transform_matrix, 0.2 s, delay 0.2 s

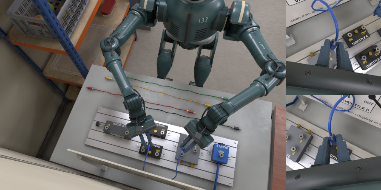R 698 -46 957, 54 40 -74, 63 -78 4, 14. L 671 109 962, 56 -40 -73, -63 -78 -6, 14. Base. Camera 871 63 1893, -38 -19 -91, -28 96 -8
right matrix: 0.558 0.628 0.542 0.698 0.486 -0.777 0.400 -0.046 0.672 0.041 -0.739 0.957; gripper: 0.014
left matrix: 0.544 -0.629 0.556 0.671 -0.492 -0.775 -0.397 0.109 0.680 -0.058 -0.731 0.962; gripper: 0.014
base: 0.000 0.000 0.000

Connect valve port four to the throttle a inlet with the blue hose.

right matrix: 0.537 0.580 0.613 0.716 0.379 -0.814 0.439 -0.008 0.754 -0.003 -0.657 0.884; gripper: 0.000
left matrix: 0.530 -0.583 0.616 0.686 -0.378 -0.813 -0.444 0.111 0.759 0.002 -0.651 0.889; gripper: 0.000
